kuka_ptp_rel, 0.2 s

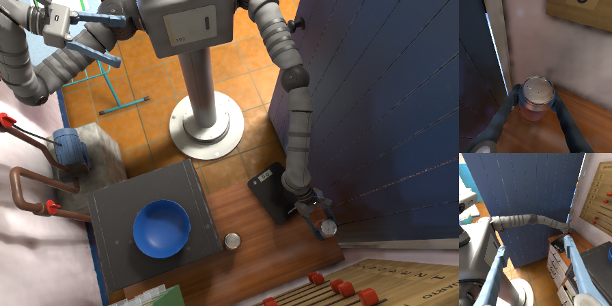R joints 77 60 -1 120 -82 108 -33, 294 -214 588, 25 88 -40, 97 -22 12, 124. L joints 86 11 -123 35 -140 46 73, 899 288 100, 77 33 -54, 40 -92 0, 63. Camera 862 -76 1255, -28 8 -96, 27 96 0

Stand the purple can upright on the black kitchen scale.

L: PTP_REL {A1 2.39, A2 0.06, A3 -1.45, A4 5.16, A5 -2.21, A6 5.49, A7 3.01}
L: GRIP(57.0)
